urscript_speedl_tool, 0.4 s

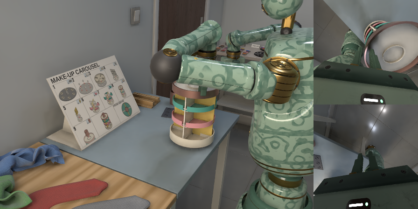R 391 520 1540, 2 100 1, 97 -2 23, 18. L 179 411 1089, -1 100 4, -12 -4 99, 22. Base. Camera 1440, 1 40 92, 100 -3 0

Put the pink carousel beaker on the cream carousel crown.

speedl(in_tool([0.019, -0.063, 0.008, 0.01, -0.02, 0.02]), a=5) # right
rq_move(131) # right
speedl(in_tool([0.003, -0.001, -0.049, 0.00, 0.00, 0.00]), a=5) # left
rq_move(205) # left
set_base([0.000, 0.000, 0.000])
